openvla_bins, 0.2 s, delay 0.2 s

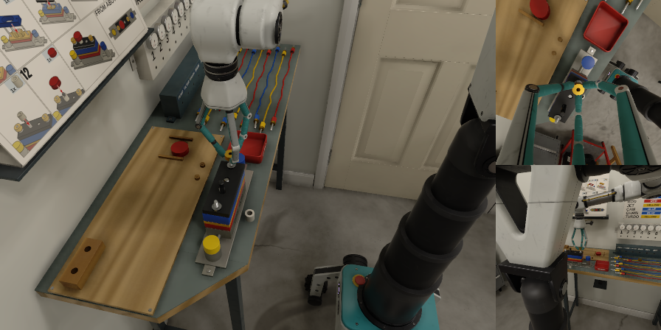R -38 -25 766, 4 69 73, 97 14 -18, 20, tips 0 -16 199, 14 8 199, -15 9 199. Base. Camera 663, -3 -69 -72

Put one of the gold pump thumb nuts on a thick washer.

128 130 131 128 128 128 7 128 128 128 128 128 128 128 128 128 128 128 128
